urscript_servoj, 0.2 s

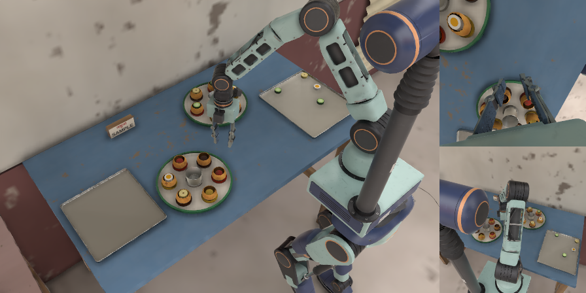R joints -8 35 23 108 -20 41 104, 452 213 90, 0 0 -100, -87 -49 0, 40. Torso joints 380. Base. Camera -358 866 1217, 52 -41 -75, -63 -78 -1
servoj([-0.1435, 0.6075, 0.4093, 1.8839, -0.3514, 0.7172, 1.8132])
rq_move(181)
set_torso([0.380])
set_base([0.000, 0.000, 0.0000])

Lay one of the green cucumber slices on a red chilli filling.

servoj([-0.0192, 0.6020, 0.4206, 1.8971, -0.3620, 0.7219, 1.6136])
